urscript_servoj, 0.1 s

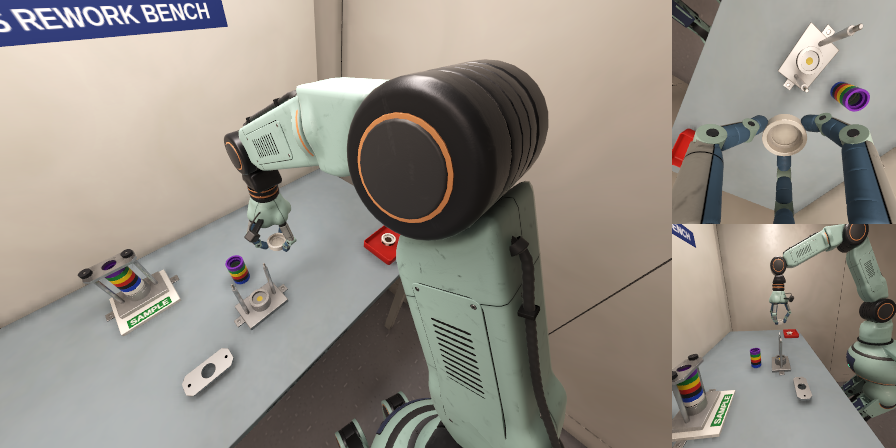R joints -16 16 93 -3 63 -8, 470 134 1059, 1 0 -100, 90 43 1, 44, tips 0 -29 146, 26 15 146, -27 16 146. Torso joints 263. Base. Camera 47 175 1515, 64 -31 -70, -43 -90 0
servoj([-0.2844, 0.2839, 1.6146, -0.0531, 1.0923, -0.1356])
rq_move(176)
set_thumb([0.000, -0.029, 0.146])
set_index([0.026, 0.015, 0.146])
set_middle([-0.027, 0.016, 0.146])
set_torso([0.263])
set_base([0.000, 0.000, 0.0000])

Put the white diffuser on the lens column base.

servoj([-0.3877, 0.2846, 1.6151, -0.0571, 1.0965, 0.0294])
rq_move(202)
set_thumb([0.000, -0.019, 0.143])
set_index([0.013, 0.008, 0.142])
set_middle([-0.013, 0.007, 0.142])
set_base([0.000, 0.000, 0.0001])
